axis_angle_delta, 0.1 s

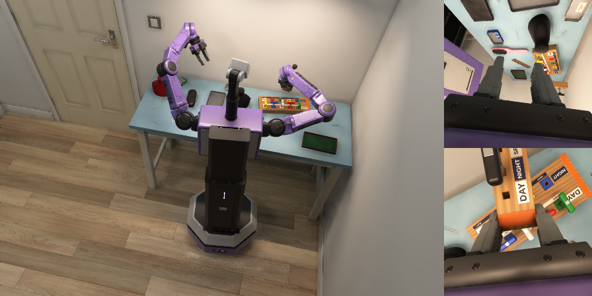R 507 -341 982, 43 -18 -88, -38 -92 0, 49. L 525 184 1116, -29 -50 -82, 86 -50 0, 42. Base. Camera -1232 4 2455, 63 2 -78, 7 -100 4

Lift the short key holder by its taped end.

right position: -1.1 8.1 0.0; rotation: 0.00 0.00 1.00 17.5; gripper: 3.9
left position: 0.0 0.0 0.0
